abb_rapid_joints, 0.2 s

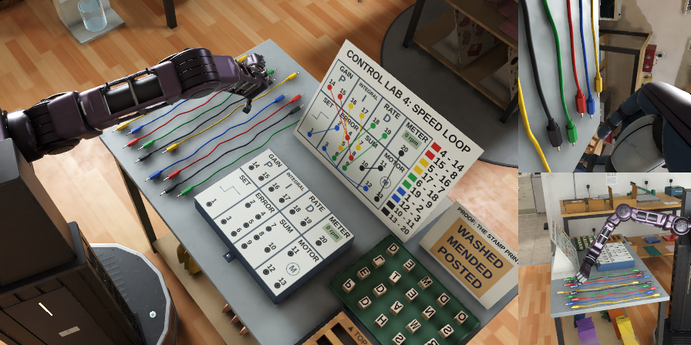R joints 27 110 -91 79 79 26 -24, 248 -714 65, 21 -73 -65, 95 31 -4, 10, tips 13 24 104, 13 55 105, 5 37 62, -8 34 56, -18 33 50. Torso joints 582. Base. Camera -690 -292 1170, 49 -21 -85, -39 -92 1
MoveAbsJ [26.8,110.3,-91.2,78.9,78.6,26.4,-24.5], vmax, fine, tool0;
g_MoveTo 9.8;
Set_thumb [12.9,23.7,104.2];
Set_index [12.9,55.3,104.5];
Set_middle [4.9,36.9,62.3];
Set_ring [-8.4,33.7,55.6];
Set_little [-18.1,32.8,50.3];
Set_torso [581.6];
Set_base [0.0,0.0,0.0];

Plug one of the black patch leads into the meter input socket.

MoveAbsJ [29.8,106.7,-95.1,76.3,84.0,28.6,-32.1], vmax, fine, tool0;
g_MoveTo 5.2;
Set_thumb [12.8,28.2,103.2];
Set_index [13.2,52.3,103.7];
Set_middle [4.9,36.9,61.4];
Set_ring [-8.4,33.7,54.7];
Set_little [-18.0,32.8,49.3];
